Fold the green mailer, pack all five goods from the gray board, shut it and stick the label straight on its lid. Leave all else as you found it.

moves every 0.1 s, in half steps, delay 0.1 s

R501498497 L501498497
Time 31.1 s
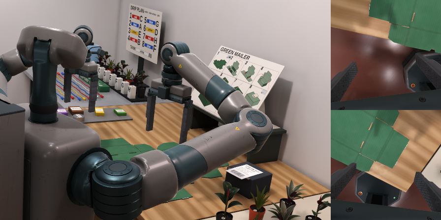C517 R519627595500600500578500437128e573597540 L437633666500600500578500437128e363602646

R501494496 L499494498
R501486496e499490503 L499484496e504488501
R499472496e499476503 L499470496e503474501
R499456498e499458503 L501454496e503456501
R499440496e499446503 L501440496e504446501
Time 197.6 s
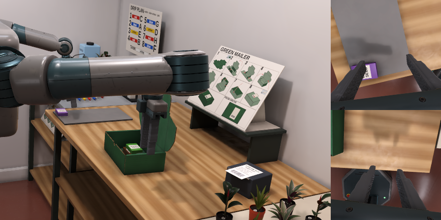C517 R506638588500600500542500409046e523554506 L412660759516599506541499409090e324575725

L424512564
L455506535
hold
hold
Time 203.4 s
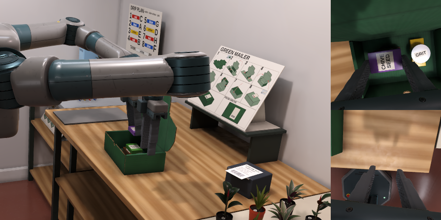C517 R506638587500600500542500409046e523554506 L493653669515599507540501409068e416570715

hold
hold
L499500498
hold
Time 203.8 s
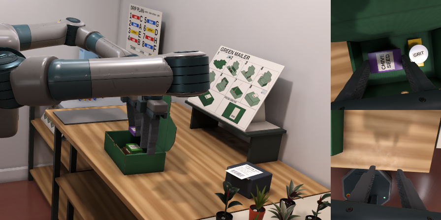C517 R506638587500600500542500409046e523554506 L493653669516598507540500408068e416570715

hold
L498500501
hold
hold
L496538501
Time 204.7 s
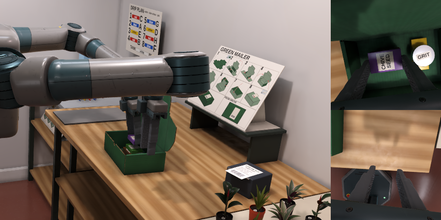C517 R506638587500600500542500409046e523554506 L493663669515599507541500409068e417575715

L497520499
hold
hold
hold
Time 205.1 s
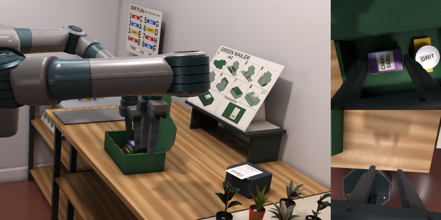C517 R506638587500600500542500409046e523554506 L493667669515599507541500409078e417578714

hold
hold
R498498501 L496496501
R496498501
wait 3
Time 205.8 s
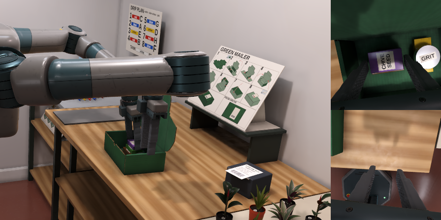C517 R506638588500600500542500409046e523554506 L493667669515599507541500409078e417578714

hold
R499490515500516500500 L499458496
R499482530500532500500 L501418496
R501474542500546500500 L501380496499504498500
R500470546500552500500 L500372500499510496496e485432507
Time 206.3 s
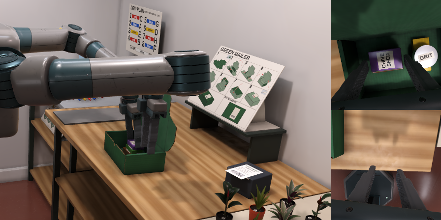C517 R506637589500600500537500407046e523554508 L493663669516599507541500409078e417575715

R500470546500552500500 L496394514498524492500e462448520
R499468549500552500500 L491426530496534489500e443470531
R499470549500552500500 L486456542496542487497e428490538
R499470549499554498500e495476550 L484468549493546485495
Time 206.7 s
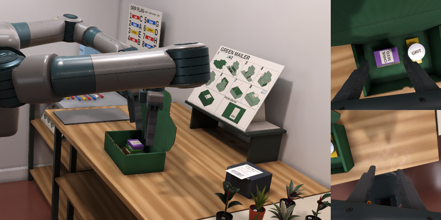C517 R507633596500600500510500400046e523550515 L493646670519598504532498405074e412566717

R499470549501554497500e494476548 L484474549493548483500
R500470546502554499500e494476546 L484472549493548483497
R500470546502552499500e494480546 L484474549495548483500
R500472546500552500500e492478547 L484474549495548483497
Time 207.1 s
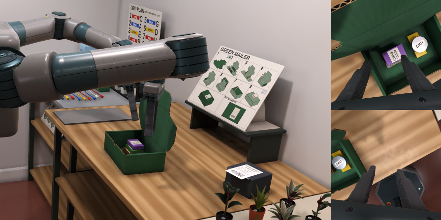C517 R507629604500600500480500402046e522546522 L491641678527596495507493400066e399566723

R500470546500552500500 L484474549495548485500
R500470546500554500500 L484474549495548483500
R500470546502554499500 L483472547493548483500
R500470546502554499500 L482472548493548483495
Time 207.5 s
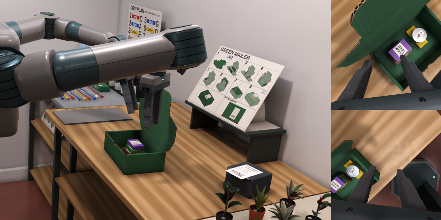C517 R507624612500600500453500412046e521542529 L488637686533593484480490402063e387568727

R500470546502552499500 L481472546495548483500
R502470546500552500500 L481474546495548485497
R502470546500552500500 L482474548495548483500
R505472549500552500500 L481472546495548483500
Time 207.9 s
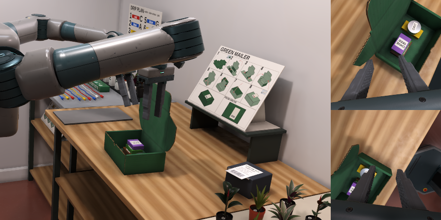C517 R507620619500600500430500429046e519539536 L485634694535589472455490411055e378572729

R526478555502550499500 L479472547495548483500
R552486563502546499500e485498559 L479470547495550483495
R586498565502534499500 L479472547495550485500
R603510562500522500500 L481474546493548485497
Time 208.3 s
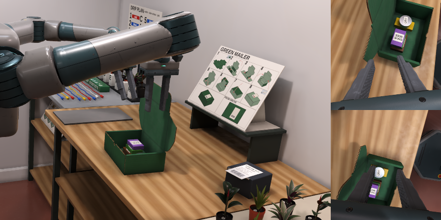C517 R510616628500600500413500451046e517537544 L482629702534585460433492426050e374574730

R587512542 L487476546493548485500
R553508521 L499480544493546485500e546506492
R521502506501500497500 L537492532496540487500
L571504517496530489500
